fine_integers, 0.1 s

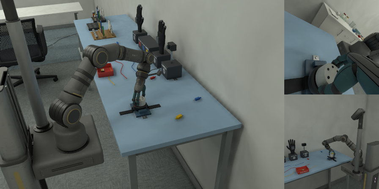R 422 149 58, 0 0 -100, -72 -69 0, 52, tips 13 8 104, 18 72 105, 3 72 105. Base. Camera 96 -962 795, 25 82 -52, 95 -31 -4
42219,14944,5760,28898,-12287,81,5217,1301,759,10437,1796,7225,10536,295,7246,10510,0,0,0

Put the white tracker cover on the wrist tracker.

42124,14996,5711,29542,-10627,87,5398,1301,559,10437,1796,7325,10536,327,7257,10516,1,1,-1
